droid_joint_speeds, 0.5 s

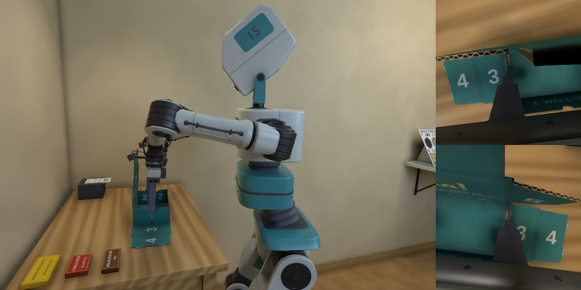R joints 86 44 -93 102 -105 74 -134, 526 -184 77, 26 7 -96, 24 -97 0, 0. L joints 102 11 -113 91 98 -70 90, 460 20 72, 7 2 -100, 24 -97 0, 0. Torso joints 347. Base. Camera 211 947 468, 0 -99 -16, -100 -1 2

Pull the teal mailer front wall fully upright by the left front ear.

[0.11, 0.01, 0.07, 0.03, 0.11, 0.13, -0.02, 1.00, 0.00, -0.01, -0.03, 0.00, 0.00, 0.03, 0.00, 1.00, -0.001, 0.000, 0.000, 0.000]
